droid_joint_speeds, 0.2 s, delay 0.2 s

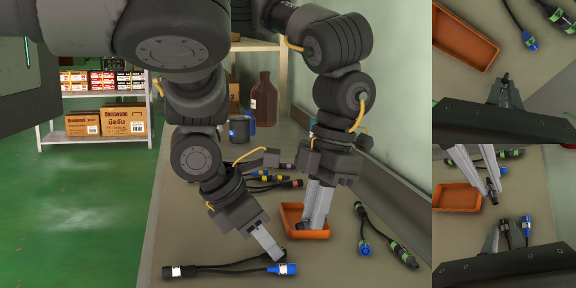R joints 91 -9 -119 97 -54 -37 -12, 517 84 23, 52 24 -82, 42 -91 0, 24. L joints 95 9 -115 67 -69 26 0, 582 121 59, -18 -11 -98, 52 -85 0, 15. Torso joints 728. Camera 549 -571 367, -17 95 -26, 98 18 -1

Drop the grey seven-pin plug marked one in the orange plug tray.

[0.35, 0.08, 0.24, 0.51, -0.39, 0.13, 0.50, 0.50, 0.02, 0.49, 0.20, 0.81, 0.08, -0.75, 1.28, 1.00, 0.001]
